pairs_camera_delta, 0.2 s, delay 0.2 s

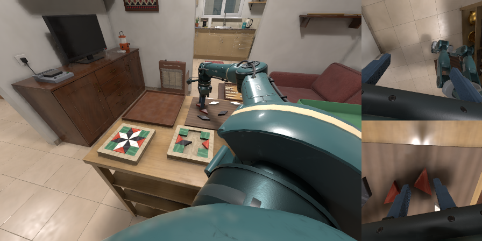R 127 -107 802, -1 76 65, -5 -65 76, 43. L -436 226 -129, 0 76 64, 64 -49 59, 110. Base. Head -50 40. Camera 469, 0 -77 -64

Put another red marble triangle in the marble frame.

R: position x=+0 y=+5 z=+4 rotation rx=+0.0 ry=-0.1 rz=+0.0 grip=-6 | L: position x=+0 y=+0 z=+0 | base forward=+0 left=+0 turn_left=+0.0
